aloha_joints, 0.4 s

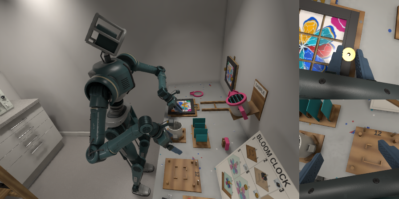R joints -2 44 14 123 -122 85 -8, 432 -342 162, 53 24 -82, 42 -91 0, 110. L joints 58 32 -93 112 -159 80 89, 455 83 50, 59 0 -81, 0 -100 0, 25. Torso joints 487. Base. Camera 496 -853 751, -24 82 -52, 97 18 -16
[1.006, 0.555, -1.615, 1.960, -2.784, 1.404, 1.549, 0.22, -0.039, 0.776, 0.240, 2.142, -2.137, 1.475, -0.136, 1.00, 0.487, 0.000, 0.000, 0.000]

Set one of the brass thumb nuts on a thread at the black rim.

[1.000, 0.554, -1.617, 1.954, -2.791, 1.397, 1.550, 0.14, -0.039, 0.776, 0.239, 2.141, -2.137, 1.475, -0.136, 1.00, 0.487, 0.000, 0.000, 0.000]
